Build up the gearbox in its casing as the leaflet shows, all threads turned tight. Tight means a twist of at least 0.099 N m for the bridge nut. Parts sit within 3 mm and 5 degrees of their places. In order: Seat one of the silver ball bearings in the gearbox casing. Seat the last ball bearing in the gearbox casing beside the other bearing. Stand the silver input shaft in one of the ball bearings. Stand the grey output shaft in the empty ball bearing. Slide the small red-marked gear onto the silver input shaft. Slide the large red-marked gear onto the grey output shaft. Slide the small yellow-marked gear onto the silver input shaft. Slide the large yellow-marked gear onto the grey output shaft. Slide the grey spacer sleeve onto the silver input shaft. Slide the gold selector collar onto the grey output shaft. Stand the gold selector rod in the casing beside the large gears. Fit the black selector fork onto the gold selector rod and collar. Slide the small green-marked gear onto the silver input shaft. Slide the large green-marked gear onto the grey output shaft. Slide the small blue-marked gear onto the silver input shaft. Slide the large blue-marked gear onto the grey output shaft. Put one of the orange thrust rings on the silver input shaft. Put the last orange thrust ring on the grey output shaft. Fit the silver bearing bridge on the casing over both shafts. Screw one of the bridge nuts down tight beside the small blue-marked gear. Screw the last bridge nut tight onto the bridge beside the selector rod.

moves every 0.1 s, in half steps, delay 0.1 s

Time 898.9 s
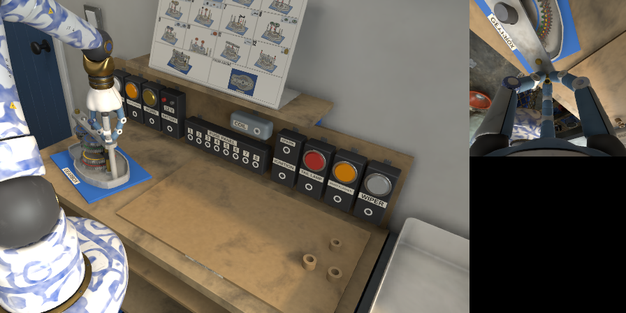C533 R423628469500600499590500456008t500487646i510505646m489505646e399527402

R503498499500606500500
R503498499500600500500
R503498499500562500500
R502498501500522500500
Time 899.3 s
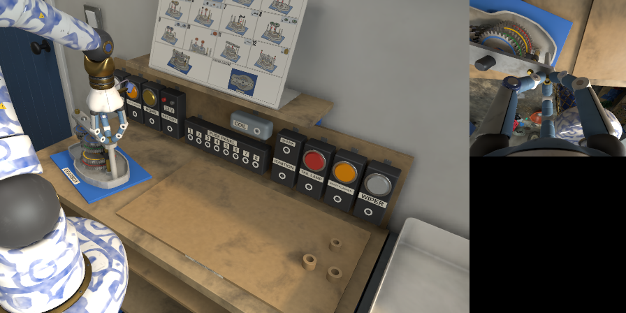C533 R423628469499600500544500410008t500488646i509506646m488505647e393530403

Ri487494492m514493492
hold
R501498498t500508496i490495494m511495494
Rt500503499i497498498m504498498
R501498498500496500500t500499500i500501500m499500500
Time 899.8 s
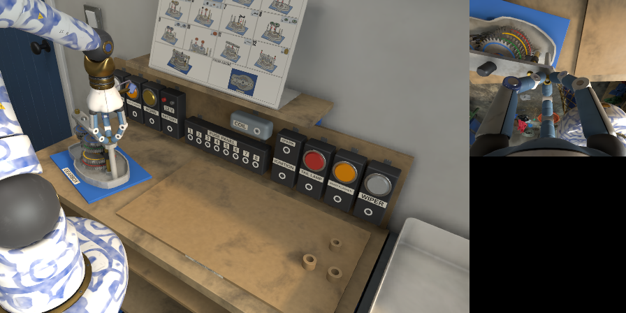C533 R423628469499600500542500409009t500488646i509506646m488506647e393530403

R501498498500488500500t500499500i501501500m499501500
R500500500500472500500t500498500i501501500m499501500
R500500500500440500500i502501500m498501500e513494499
R500500500500410500500t500496499i503502500m497502500
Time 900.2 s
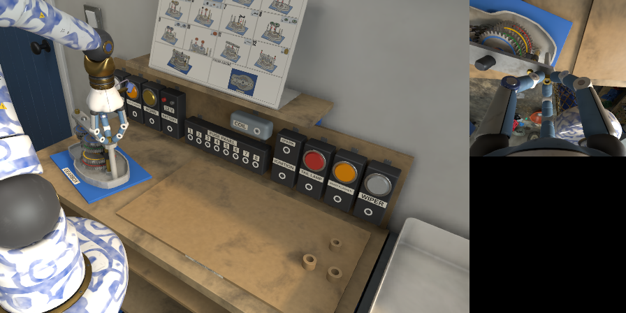C533 R423628469499600500556500417013t500485647i511507647m486507647e394529403

R500500500500396500500
R500498500500396500500t500498500
R500498500500394500500i502501500
R500498500500394500500i502500500
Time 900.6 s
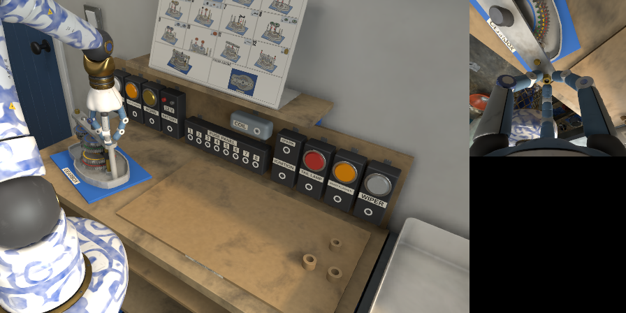C533 R423628469500600499598500480019t500482646i513509647m484508647e400526402

R501500498500396500500i502500500
R500500500500394500500m501501499e522490498
R500500500500394500500
R500500500500394500500
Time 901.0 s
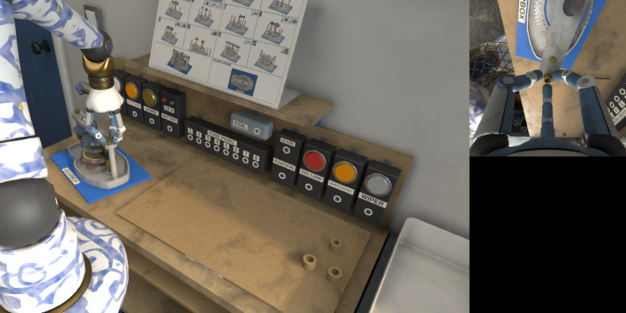C533 R423628469501600499583500556020t500482647i515509647m484509647e406524401

R501498498500394500500
R500498500500394500500
R500500500500394500500
R500500500500394500500e518498499
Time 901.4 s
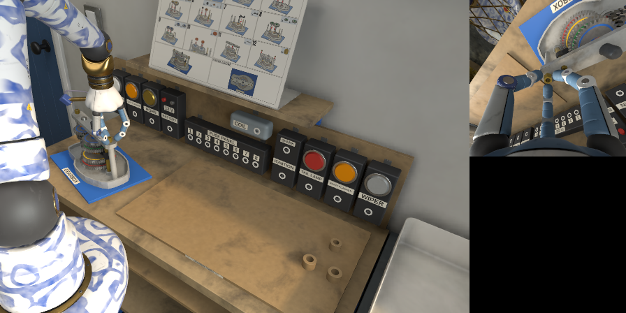C533 R423628469501600500517500599020t500482647i515509647m485509646e412522401

R500500500500396500500
R500498500500394500500
R502498501500394500500
R500500500500394500500
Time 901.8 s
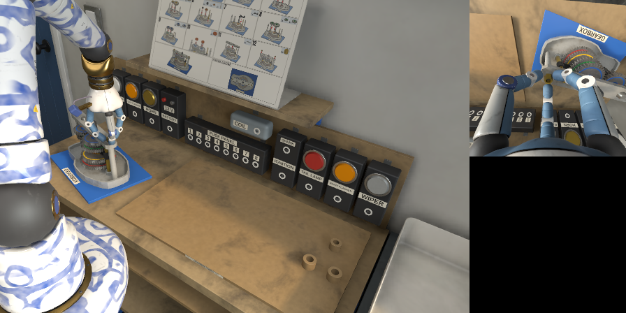C533 R423628469500600501442500582020t500482647i515509647m485509646e416522400

R498500499500394500500
R501500498500394500500
R501500498500394500500e514500502
R500500500500394500500
